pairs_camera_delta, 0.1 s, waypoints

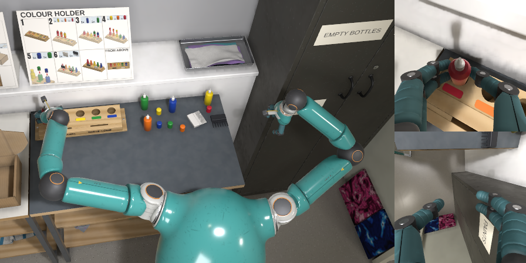R 300 -33 1637, -16 32 93, -16 -94 30, 53, tips 0 -36 145, 12 34 147, -12 34 147. L -626 -79 1728, -50 -14 85, 81 -43 40, 27, tips 0 22 145, 12 -22 146, -12 -23 146. Base. Camera 1526, 11 -55 -83

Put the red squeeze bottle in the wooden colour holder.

R: position x=+0 y=+0 z=+0 grip=-1 thumb thumb_x=+0 thumb_y=+1 thumb_z=+0 index index_x=+0 index_y=+0 index_z=+0 middle middle_x=+0 middle_y=+0 middle_z=+0 | L: position x=+0 y=+3 z=+4 rotation rx=+0.6 ry=-0.2 rz=+0.2 grip=-14 thumb thumb_x=+0 thumb_y=-9 thumb_z=-3 index index_x=+0 index_y=+6 index_z=-2 middle middle_x=+0 middle_y=+8 middle_z=-2 | base forward=+0 left=+0 turn_left=+0.0
